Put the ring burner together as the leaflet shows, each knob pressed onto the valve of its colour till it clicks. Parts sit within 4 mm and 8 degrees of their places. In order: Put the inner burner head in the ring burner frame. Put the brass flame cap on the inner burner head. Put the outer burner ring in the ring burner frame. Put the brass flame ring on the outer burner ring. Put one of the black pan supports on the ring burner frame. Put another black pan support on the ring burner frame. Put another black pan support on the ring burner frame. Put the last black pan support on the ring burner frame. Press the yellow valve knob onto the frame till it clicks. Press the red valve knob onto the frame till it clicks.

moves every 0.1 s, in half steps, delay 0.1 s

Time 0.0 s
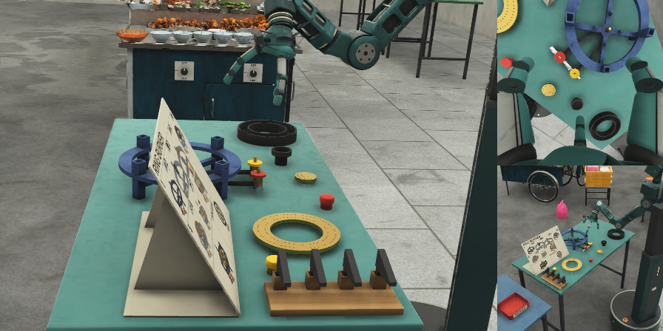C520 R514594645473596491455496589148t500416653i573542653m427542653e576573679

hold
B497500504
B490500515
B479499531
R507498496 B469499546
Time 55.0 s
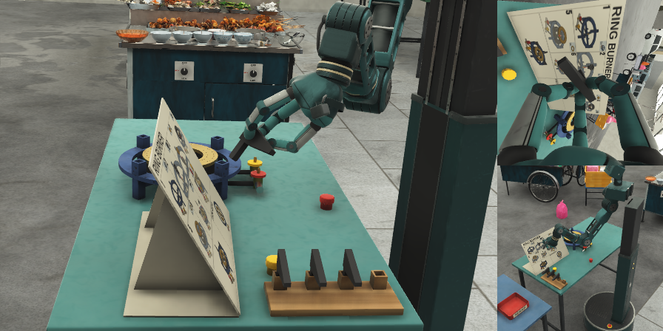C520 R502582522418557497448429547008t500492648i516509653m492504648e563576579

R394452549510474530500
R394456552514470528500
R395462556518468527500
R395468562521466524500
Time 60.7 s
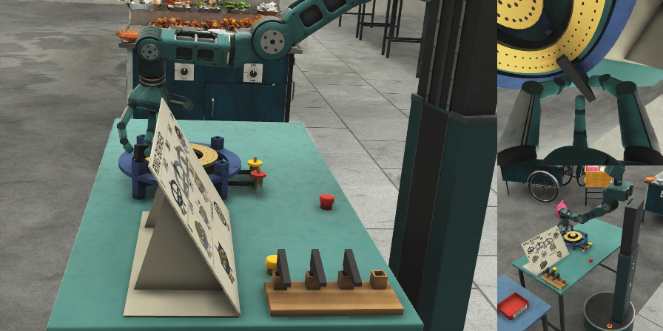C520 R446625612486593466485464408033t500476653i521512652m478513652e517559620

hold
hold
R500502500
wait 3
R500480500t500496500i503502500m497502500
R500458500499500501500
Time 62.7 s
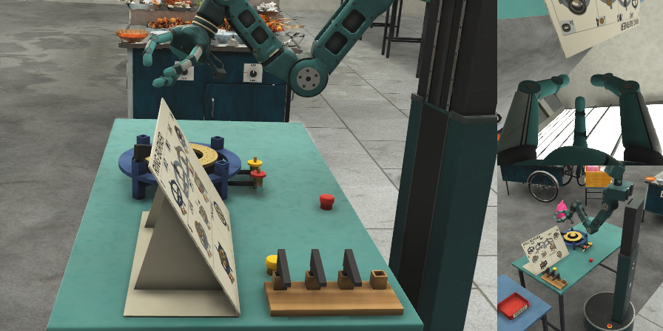C520 R463573586449534421508410457040t500472653i524514652m475514653e545583624

R577530401468514467500
R574546404473514462500
R574558410480512457500
R574562415486510455500
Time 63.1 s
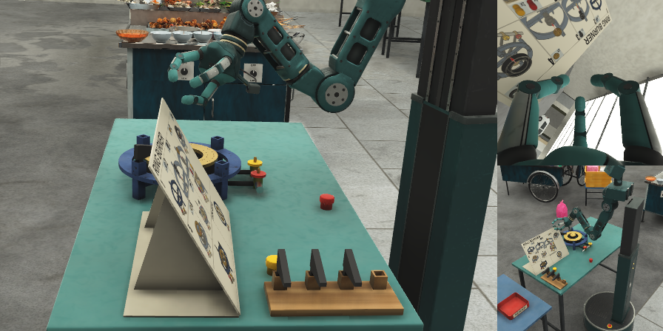C520 R480581564448529420479405479040t500472653i524514652m475514653e558588619

R575564420492508455500
R577564424495506455500
R581566425497506455500
R581564428500506452500
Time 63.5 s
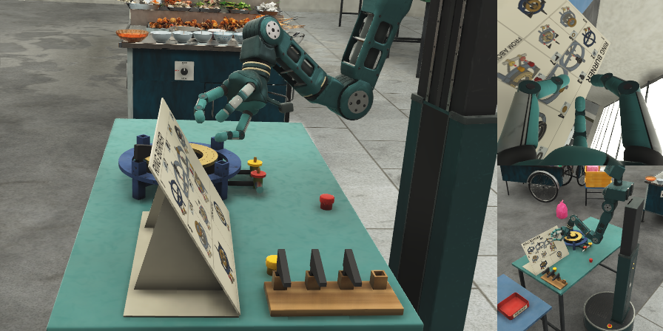C520 R495593549453539421451414486040t500472653i524514652m475514653e565590616

R584562428503504452500
R584560431507504451500
R588558433510506451500
R589554434514508449500
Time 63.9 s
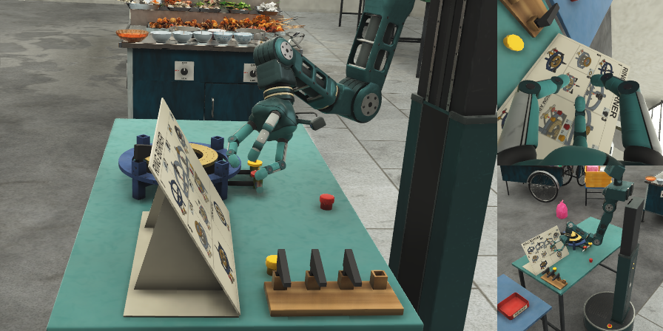C520 R512607534466556424425436486040t500472653i524514652m475514653e567590611

R592550434519508451500
R592546437521508451500
R594542441523508452500
R592536442523508455500
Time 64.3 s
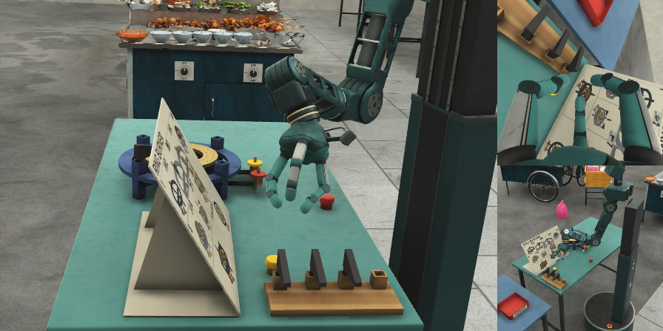C520 R535619520488576436405472486040t500472653i524514652m475514653e566587603

R581530451521506462500
R568526461517506469500
R550518473511506477500
R533512485507504484500
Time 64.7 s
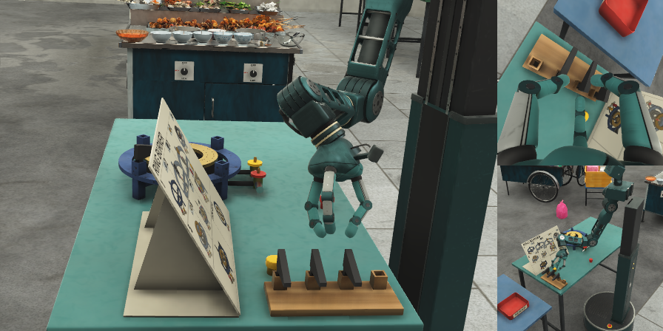C520 R550625511503585447401497488040t500472653i524514652m475514653e565585595

R516506493
hold
R500500500500500500500
hold
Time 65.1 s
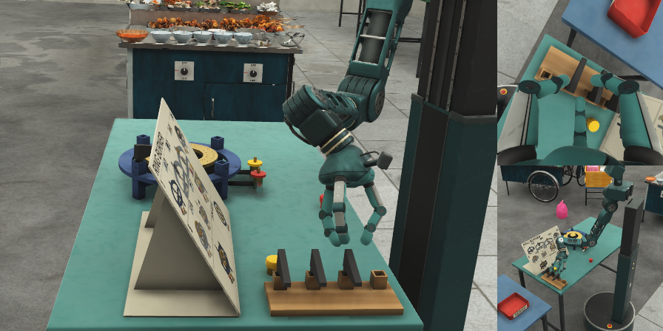C520 R552625510506585448401500489040t500472653i524514652m475514653e565584594

hold
R499522499
R499542499
R499544499501500499500
R500534500
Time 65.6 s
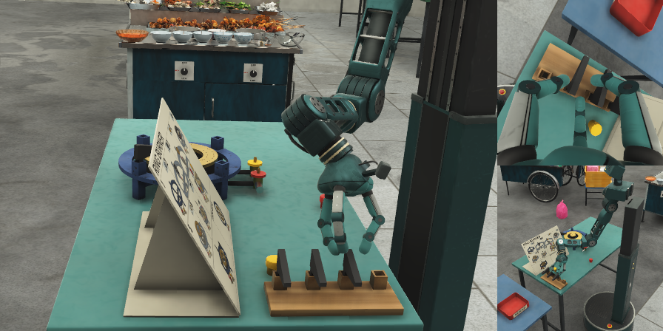C520 R552633510506585448401501489040t500472653i524514652m475514653e565584594

R500526500
R501522501t500504500i498499500m503498500
R500514500t500509500i493496500m507496500
R500510500t500513500i490494500m511494500
